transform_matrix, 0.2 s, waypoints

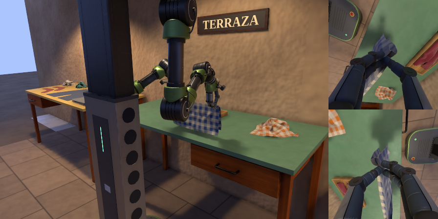R 451 -145 1012, 17 0 -99, -99 3 -17, 0, tips 0 -7 146, 12 4 147, -12 4 147. L 452 145 1014, 17 0 -99, 89 43 15, 0, tips 0 5 145, 12 -5 147, -12 -5 147. Base. Camera -668 -882 1355, 68 69 -26, 70 -71 -4
right matrix: -0.027 -0.985 0.169 0.451 -1.000 0.027 -0.002 -0.145 -0.003 -0.169 -0.986 1.012; gripper: 0.000; thumb: 0.000 -0.007 0.146; index: 0.012 0.004 0.147; middle: -0.012 0.004 0.147
left matrix: -0.424 0.890 0.166 0.452 0.903 0.430 -0.002 0.145 -0.073 0.149 -0.986 1.014; gripper: 0.000; thumb: 0.000 0.005 0.145; index: 0.012 -0.005 0.147; middle: -0.012 -0.005 0.147
base: 0.000 0.000 0.000

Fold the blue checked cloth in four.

right matrix: -0.038 -0.984 0.172 0.546 -0.999 0.038 -0.003 -0.143 -0.003 -0.172 -0.985 1.012; gripper: 0.001; thumb: 0.000 0.014 0.134; index: 0.012 -0.010 0.139; middle: -0.012 -0.011 0.139
left matrix: -0.422 0.889 0.174 0.546 0.903 0.429 0.001 0.147 -0.074 0.158 -0.985 1.013; thumb: 0.000 -0.014 0.135; index: 0.012 0.010 0.139; middle: -0.012 0.010 0.139
